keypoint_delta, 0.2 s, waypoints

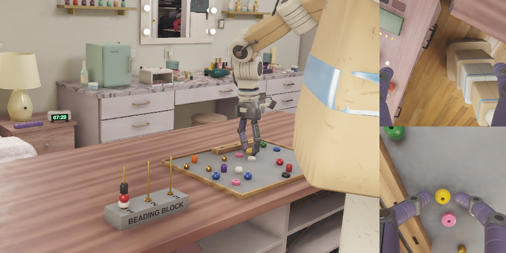R 187 385 1262, 8 100 3, 35 0 -94, 29, tips 0 -23 146, 0 23 147. L -258 103 444, 0 100 0, 35 0 94, 126, tips 0 75 146, 0 -74 147. Base. Camera 410, 1 25 97, 100 -4 0

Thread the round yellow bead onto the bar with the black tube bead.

R500500500502500495498500506t500505500i500495500 L500500500500500500500500500 B500500500
